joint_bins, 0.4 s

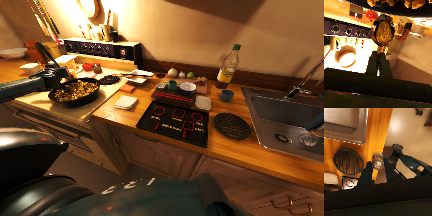R joints 139 60 -125 110 -66 90 108, 403 -300 187, 1 0 -100, -91 -42 -1, 28. L joints 69 91 -83 74 -5 -27 -76, 487 788 168, 71 69 -13, -70 72 -1, 8. Torso joints 402. Base. Head 20 42. Camera 108 28 422, 70 25 -67, 34 -94 0

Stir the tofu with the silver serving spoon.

128 128 128 128 128 128 128 44 136 127 140 130 193 107 64 0 128 128 128 128 128 128
